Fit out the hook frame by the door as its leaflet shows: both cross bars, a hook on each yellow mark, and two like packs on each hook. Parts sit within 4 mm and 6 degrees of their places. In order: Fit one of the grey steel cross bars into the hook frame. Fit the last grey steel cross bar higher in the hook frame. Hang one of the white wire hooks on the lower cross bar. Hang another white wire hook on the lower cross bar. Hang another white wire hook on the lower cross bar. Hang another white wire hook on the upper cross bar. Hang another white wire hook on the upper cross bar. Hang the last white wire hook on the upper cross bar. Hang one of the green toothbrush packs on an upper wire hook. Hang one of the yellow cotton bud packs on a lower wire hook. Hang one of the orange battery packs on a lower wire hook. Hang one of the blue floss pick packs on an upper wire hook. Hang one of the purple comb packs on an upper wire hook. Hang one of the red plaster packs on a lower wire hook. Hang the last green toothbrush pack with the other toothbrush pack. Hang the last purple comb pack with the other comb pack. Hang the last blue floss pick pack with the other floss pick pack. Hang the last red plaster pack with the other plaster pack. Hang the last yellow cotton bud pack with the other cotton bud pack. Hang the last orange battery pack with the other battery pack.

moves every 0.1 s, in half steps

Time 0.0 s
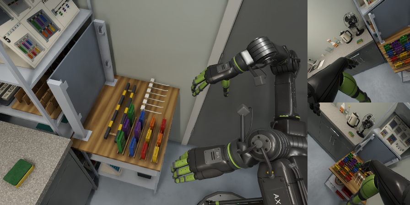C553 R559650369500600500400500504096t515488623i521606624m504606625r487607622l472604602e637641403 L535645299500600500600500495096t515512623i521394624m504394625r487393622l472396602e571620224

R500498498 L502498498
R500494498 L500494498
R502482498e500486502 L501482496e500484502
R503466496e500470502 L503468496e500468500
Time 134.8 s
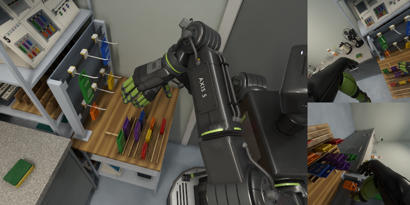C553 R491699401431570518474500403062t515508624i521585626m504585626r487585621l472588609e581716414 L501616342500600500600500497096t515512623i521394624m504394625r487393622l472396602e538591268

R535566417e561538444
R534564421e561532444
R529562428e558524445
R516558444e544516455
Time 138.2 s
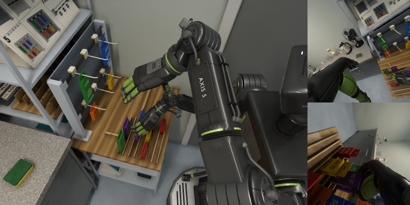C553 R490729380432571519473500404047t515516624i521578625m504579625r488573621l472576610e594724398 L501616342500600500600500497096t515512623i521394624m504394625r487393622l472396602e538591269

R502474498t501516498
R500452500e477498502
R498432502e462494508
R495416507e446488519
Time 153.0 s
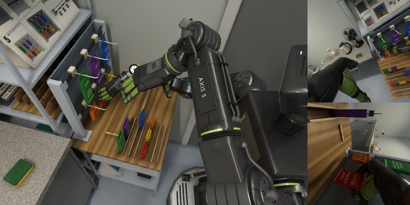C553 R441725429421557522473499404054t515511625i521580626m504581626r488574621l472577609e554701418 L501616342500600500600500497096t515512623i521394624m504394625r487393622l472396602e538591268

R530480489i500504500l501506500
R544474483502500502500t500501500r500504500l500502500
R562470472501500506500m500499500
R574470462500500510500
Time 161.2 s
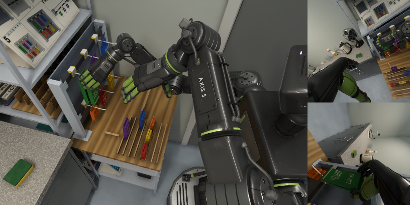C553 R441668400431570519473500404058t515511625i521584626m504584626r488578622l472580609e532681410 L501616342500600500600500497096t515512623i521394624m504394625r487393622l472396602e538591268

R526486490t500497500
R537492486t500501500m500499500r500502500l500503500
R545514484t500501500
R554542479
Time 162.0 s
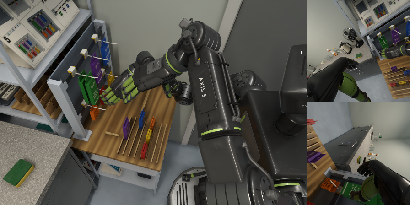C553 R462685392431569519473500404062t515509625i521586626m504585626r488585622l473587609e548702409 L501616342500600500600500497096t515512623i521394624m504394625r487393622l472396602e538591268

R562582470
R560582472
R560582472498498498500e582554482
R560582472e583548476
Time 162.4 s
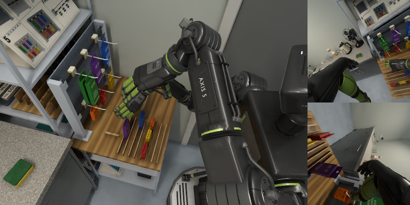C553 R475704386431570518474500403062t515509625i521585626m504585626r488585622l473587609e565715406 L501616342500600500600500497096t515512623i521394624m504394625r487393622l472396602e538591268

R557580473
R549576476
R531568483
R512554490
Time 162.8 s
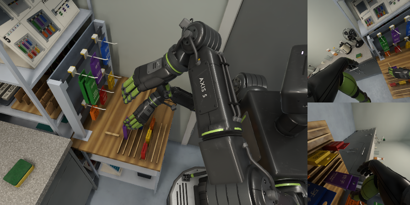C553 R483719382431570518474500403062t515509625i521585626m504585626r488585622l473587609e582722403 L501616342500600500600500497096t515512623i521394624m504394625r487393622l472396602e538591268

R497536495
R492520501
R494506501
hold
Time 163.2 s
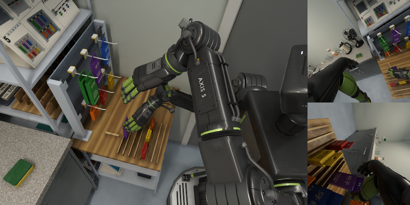C553 R482724382431570518474500403062t515509625i521585626m504585626r488585622l473587609e584722402 L500616342500600500600500497096t515512623i521394624m504394625r487393622l472396602e538591268

hold
hold
R496504499e493502491
R488510500
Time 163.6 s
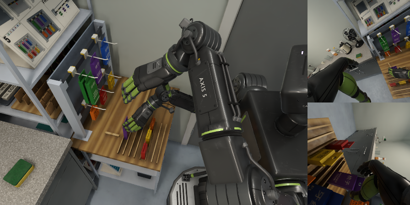C553 R481725383431570518474500403062t515509625i521585626m504585626r488585622l473587609e584722401 L501616342500600500600500497096t515512623i521394624m504394625r487393622l472396602e538591268

R481516503
R479520504500502498500
R481518503
R487512502t500505500i500496500m500495500r500495500l500495500
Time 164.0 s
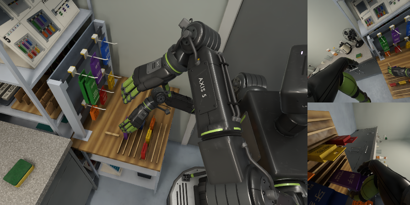C553 R476729384432571519473500404062t515509625i521585626m504585626r488585622l473587609e581722400 L500616342500600500600500497096t515512623i521394624m504394625r487393622l472396602e538591268

R494506499t500510500i500490500
R500500498500500502500t500504500m500495500r500495500
Rt500504500i500495500m500494500r500495500l500496500
Ri499499499m500499499r500493500l500494500
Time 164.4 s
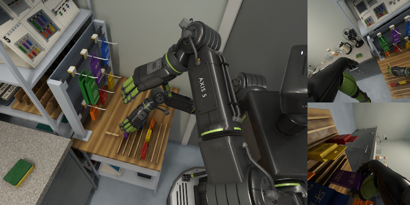C553 R476729384432570519473500404050t515513625i521578626m504579626r488579622l473582609e581722400 L501616342500600500600500497096t515512623i521394624m504394625r487393622l472396602e538591268

Rt500511499i499496499m500498499
Rt501517497i499493499m500498499r500497500
Rt501517497i500492499m500496499
R502496498t501517497i500489499m500493499r500498500l500498500
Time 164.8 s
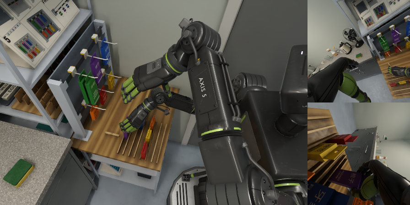C553 R476729384432570519473500404047t515517624i521579625m504579625r488574622l473576609e581722400 L501616342500600500600500497096t515512623i521394624m504394625r487393622l472396602e538591268

R502486498i500488499m500492499l500497500
R502474500r500498500
R500452502
R499434506t500515498m500494499
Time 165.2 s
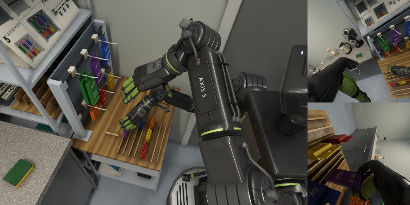C553 R476722384431570519473500404046t515517624i521578626m504578625r488572622l472574609e579721402 L501616342500600500600500497096t515512623i521394624m504394625r487393622l472396602e538591268

R494420521t500514498i500490499e458482521
R492414537t500512498i500491499m500495499e450474528
R489410551t500512498i500492499e449464538
R487408563t500511499i500493499e448456544
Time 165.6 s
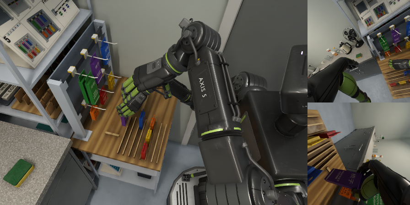C553 R474704393431570519473500404047t515516624i521578626m504578625r488572622l472574609e569716408 L501616342500600500600500497096t515512623i521394624m504394625r487393622l472396602e538591268

R486408569t500510499m500496499e447452546
R486408567e447448546
R487408565i500494499e452442544
R488408567e454438541
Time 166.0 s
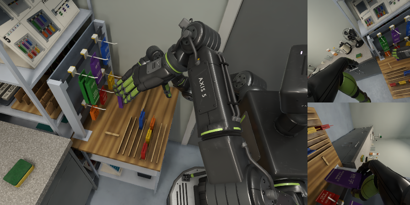C553 R470685408431570519473500404047t515516625i521578626m504578625r488572622l472574609e558704418 L501616342500600500600500497096t515512623i521394624m504394625r487393622l472396602e538591268

R488408567
R485414562
R479428553t501512498i500493499
R472446542
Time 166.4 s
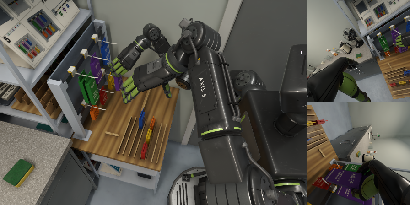C553 R466669421432571518474500404047t515516624i521578626m504578625r488572622l472574609e550690425 L501616342500600500600500497096t515512623i521394624m504394625r487393622l472396602e538591268

R475470524
R480484511t501512498
Rt501513498i499492499
R498496498m500495499
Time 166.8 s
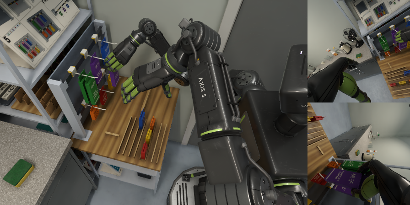C553 R462666424432571519474500404047t515516624i521578626m504578625r488572622l472574609e546685426 L500616342500600500600500497096t515512623i521394624m504394625r487393622l472396602e538591268

hold
Ri500492499
hold
R496498497502500502500
R490496500
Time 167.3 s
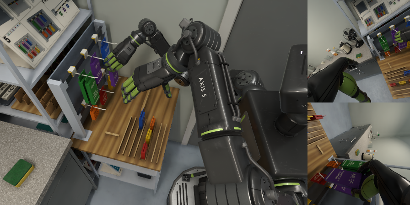C553 R461667424431570519473500404047t515516624i521578625m504578625r488572622l472574609e546685426 L501616342500600500600500497096t515512623i521394624m504394625r487393622l472396602e538591268

R484496501
R479496504
R475502504
R473506505
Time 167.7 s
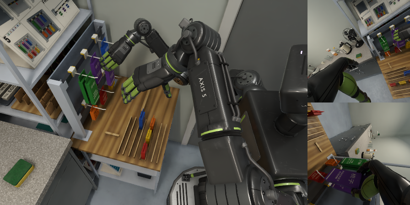C553 R456667426431570519474500404047t515516624i521578625m504578625r488572622l472574609e544682426 L501616342500600500600500497096t515512623i521394624m504394625r487393622l472396602e538591268

R471504505
R471498505
R477498504
R483498503
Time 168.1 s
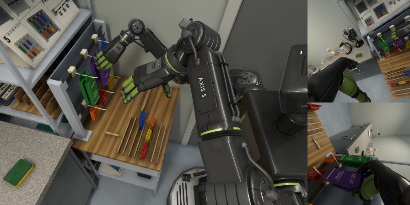C553 R450668427431570519474500404047t515516624i521578625m504578625r488572622l472574609e541679424 L501616342500600500600500497096t515512623i521394624m504394625r487393622l472396602e538591268

R489498502
R494500501
hold
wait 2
Rt500507500i500496500m500498500
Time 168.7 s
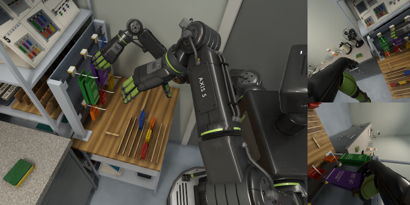C553 R448668428431570519473500404047t515516624i521578625m504578625r488572622l472574609e540678424 L501616342500600500600500497096t515512623i521394624m504394625r487393622l472396602e538591268

R503496496498500498500t501500500i500499500m500499500
R503496496500500500500t500498500i500502500m500502500r500502500l500502500
R505494497t500496500i500504500m500504500r500505500l500505500
R509490497t500493500i500508500m500508500r500512500l500514500
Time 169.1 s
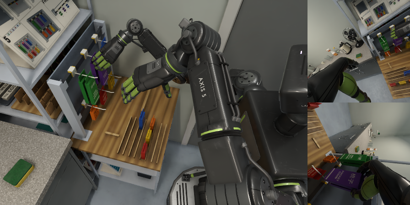C553 R448668428431570519474500404052t515513624i521580626m504580626r488574622l472575609e540678424 L501616342500600500600500497096t515512623i521394624m504394625r487393622l472396602e538591268

R515486495t500498500i500502500m500502500r500508500l500507500
R528486489t500497500i500503500m500503500r500508500l501504500
R539492484l500503500
R553514477m500501500e526544501
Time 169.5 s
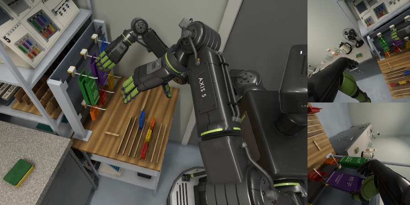C553 R455666425431570519473500404061t515509625i521585626m504585626r488585622l472586610e542680425 L501616342500600500600500497096t515512623i521394624m504394625r487393622l472396602e538591268

R562540470e541564497
R565562465l500501499e554576493
R567570463l500502499
R568578461l500501499
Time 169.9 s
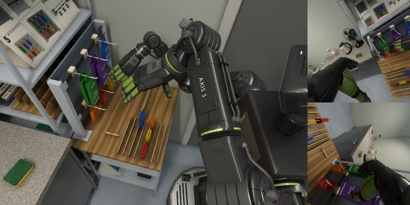C553 R469680418431569519473500404061t515509625i521585626m504585626r488585622l472589609e554696424 L501616342500600500600500497096t515512623i521394624m504394625r487393622l472396602e538591268

R568576461l500499500
R568578459e576568473
R568576461e579562467
R566578461e583556466
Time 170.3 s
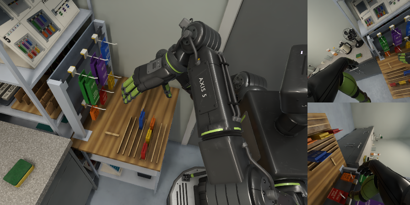C553 R481695411431569519473500404062t515509625i521585626m504585626r488585622l472587609e571711419 L501616342500600500600500497096t515512623i521394624m504394625r487393622l472396602e538591268

R566578461e588550462
R568578459e593544457
R566576461e593536455
R563576462e591528453
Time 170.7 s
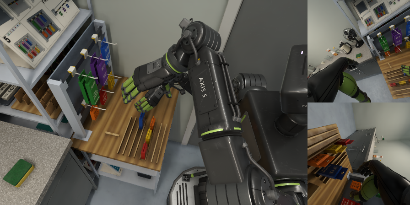C553 R497715402431570519473500404062t515509625i521585626m504585626r488585622l472587609e591720409 L501616342500600500600500497096t515512623i521394624m504394625r487393622l472396602e538591268

R557574465e587520452
R537564476e564510460
R515554484500498500500e537506472
R499536494
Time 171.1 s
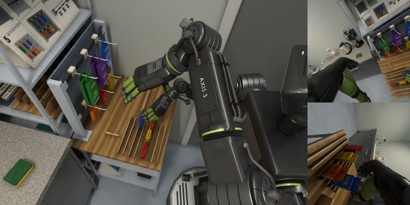C553 R503727398431569519473500404062t515509625i521585626m504585626r488585622l472587609e605723401 L501616342500600500600500497096t515512623i521394624m504394625r487393622l472396602e538591268

R492522499
R494508501
hold
hold
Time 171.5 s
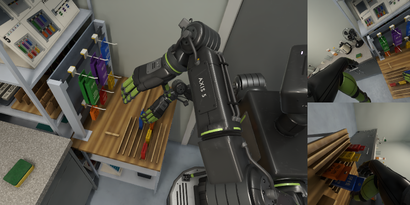C553 R501730398431570519474500403062t515509625i521585626m504585626r488585622l472587609e605724400 L500616342500600500600500497096t515512623i521394624m504394625r487393622l472396602e538591268

hold
R494502499
R487510502498500498500
R481516505
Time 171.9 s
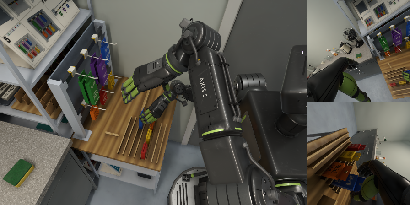C553 R500732399432571518474500403062t515509625i521585626m504585626r488585622l472587609e604724401 L501616342500600500600500497096t515512623i521394624m504394625r487393622l472396602e538591268

R479520504500500498500
R481518503
R487512502t500506500i500495500m500495500r500495500l500495500
Rt500510500i500490500
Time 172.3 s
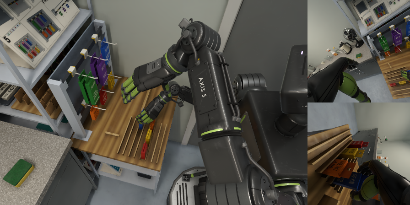C553 R496736400432571518474500403057t515511625i521583626m504583626r488583622l472584609e601724401 L501616342500600500600500497096t515512623i521394624m504394625r487393622l472396602e538591268

R500498498t500504500m500495500r500495500l500495500
R502498498500500502500t500504500i500495500m500494500r500495500l500495500
Ri500498499m500499499r500493500l500494500
Rt501511499i500496499m500498499
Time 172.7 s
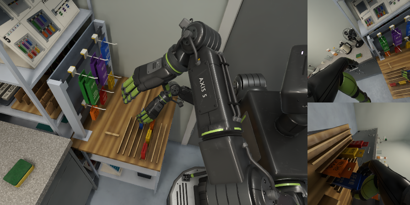C553 R496736400431570518474500403050t515514625i521578625m504579625r488575622l472577609e601724401 L501616342500600500600500497096t515512623i521394624m504394625r487393622l472396602e538591268

Rt501517497i500493499m501498499r500497500
Rt501518497i499492499m501496499
R500496498t501517497i499489499m500494499r500498500l500498500
R501486496i499488498m500493499
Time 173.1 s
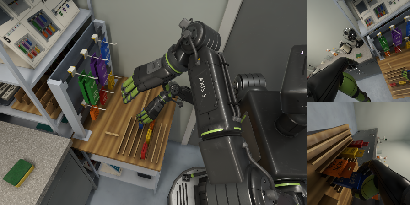C553 R496736400431571518474499404047t515517624i521579625m504579625r488574622l472576609e601724401 L501616342500600500600500497096t515512623i521394624m504394625r487393622l472396602e538591268

R502472498e490500500
R502450502
R497434508502502498500
R488422522503502496500
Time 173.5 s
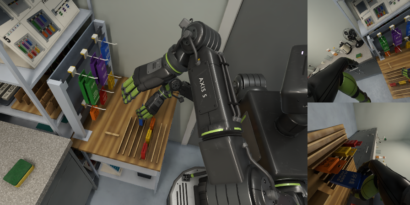C553 R495724401432571519473501404046t515517624i521578625m504578625r488572622l472574609e597723404 L501616342500600500600500497096t515512623i521394624m504394625r487393622l472396602e538591268

R479418541503504492500e435476550
R472416558504504490500t501515498i500490499e423466558
R468416568504504490500m500495499e420456563
R469416572503504492500e426448562
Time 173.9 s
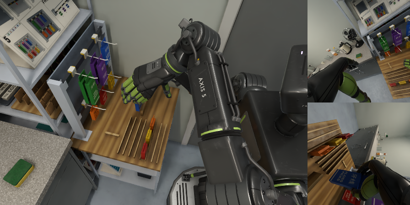C553 R489707414437575523471505404047t515516624i521578625m504578625r488572622l472574609e582716416 L500617342500600500600500497096t515512623i521394624m504394625r487393622l472396602e538591268

R471414572503504494500t501514498
R471412572i500491499
R471414572t501513498
R473414572499500504500
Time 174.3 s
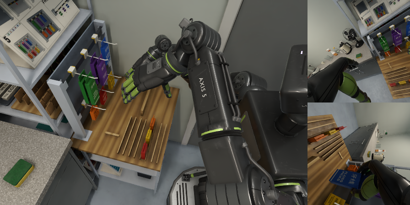C553 R482689431439576524470506405047t515516624i521578626m504578625r488572622l472574609e568702428 L501616342500600500600500497096t515512623i521394624m504394625r487393622l472396602e538591268

R473416572499498508500t501512498
R473416572498496510500e456432531
R472420570496496510500e457432525
R467432559496496510500
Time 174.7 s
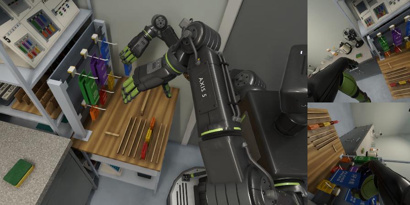C553 R476673446434572520472501404047t515516624i521578626m504578625r488572622l472574609e559687435 L501616342500600500600500497096t515512623i521394624m504394625r487393622l472396602e538591268

R465450547499498508500
R471470527499498506500t501514498
R480486513
R490494500
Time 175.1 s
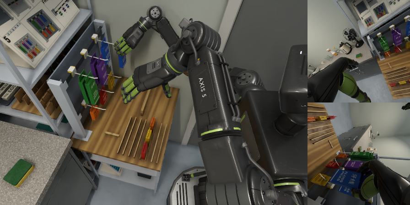C553 R469667452431570518474499403047t515516624i521578626m504578625r488572622l472574609e554678437 L501616342500600500600500497096t515512623i521394624m504394625r487393622l472396602e538591268

hold
R503496496
hold
R502496498
R496494499
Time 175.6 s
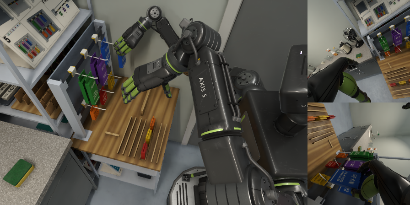C553 R469667452431570518474500403047t515516624i521578626m504578625r488572622l472574609e553678437 L501616342500600500600500497096t515512623i521394624m504394625r487393622l472396602e538591268

R490492500
R484494501
R479496502502502498500
R475500504
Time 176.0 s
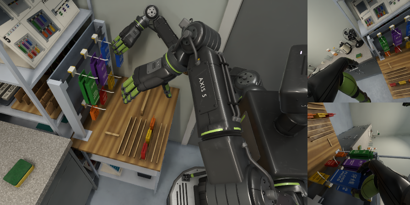C553 R465667453432571519473500404047t515516624i521578626m504578625r488572622l472574609e551675436 L501616342500600500600500497096t515512623i521394624m504394625r487393622l472396602e538591268

R473504505500500500500
R472504507
R473498505
R477496502
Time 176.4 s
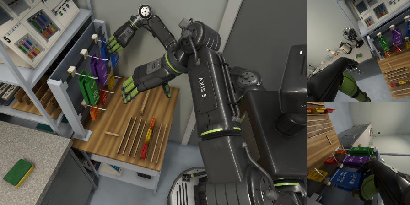C553 R460668455432571519473500404047t515516624i521578626m504578625r488572622l472574609e547670435 L501616342500600500600500497096t515512623i521394624m504394625r487393622l472396602e538591268

R484496501
R490498500
R496500499
hold
